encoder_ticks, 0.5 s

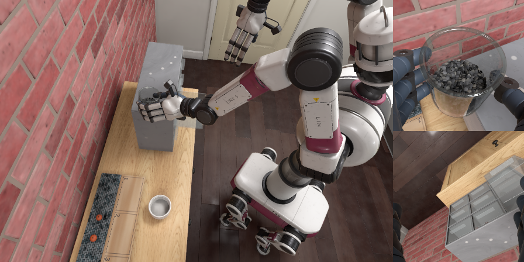R joints 154 -6 50 69 -18 -88 -41, 457 48 501, 0 0 -100, 0 100 0, 126, tips 0 -75 145, 23 74 147, 0 74 147, -23 74 147. L joints 158 3 -14 125 -7 35 89, 617 362 372, 90 17 -41, 12 -98 -13, 64, tips 0 43 145, 23 -37 146, 0 -38 147, -23 -38 147. Torso joints 243. Camera 217 742 1040, 26 -49 -84, -80 -59 9
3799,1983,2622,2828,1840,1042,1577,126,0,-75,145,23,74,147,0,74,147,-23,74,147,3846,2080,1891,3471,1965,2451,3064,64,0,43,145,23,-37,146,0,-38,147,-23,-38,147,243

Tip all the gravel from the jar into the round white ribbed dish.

3800,1983,2622,2826,1840,1040,1577,126,0,-75,145,23,74,147,0,74,147,-23,74,147,3822,2205,1743,3536,1750,2626,2939,49,0,8,135,23,-17,142,0,-16,143,-23,-16,143,242
